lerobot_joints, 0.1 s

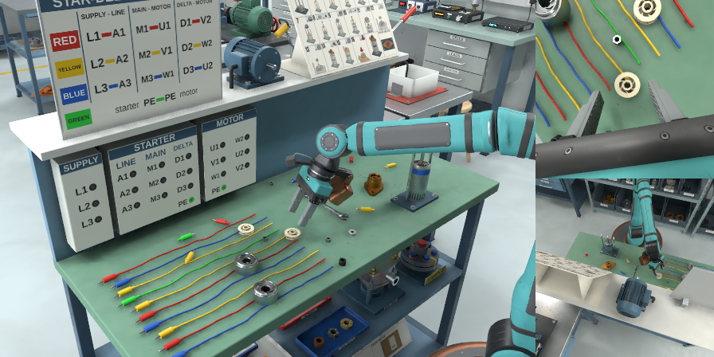R joints -28 -5 111 20 57 128, 563 336 66, 13 39 -91, 95 -32 0, 61. Base. Camera -304 1097 811, 70 -53 -48, -60 -80 2
{"j1.pos": -27.7, "j2.pos": -5.3, "j3.pos": 111.0, "j4.pos": 19.8, "j5.pos": 57.5, "j6.pos": 128.0, "grip.pos": 56, "forward.pos": 0.0, "left.pos": 0.0, "turn_left.pos": 0.0}

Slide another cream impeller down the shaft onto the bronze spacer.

{"j1.pos": -28.1, "j2.pos": -4.3, "j3.pos": 111.4, "j4.pos": 20.9, "j5.pos": 56.2, "j6.pos": 125.7, "grip.pos": 56, "forward.pos": 0.0, "left.pos": 0.0, "turn_left.pos": 0.0}
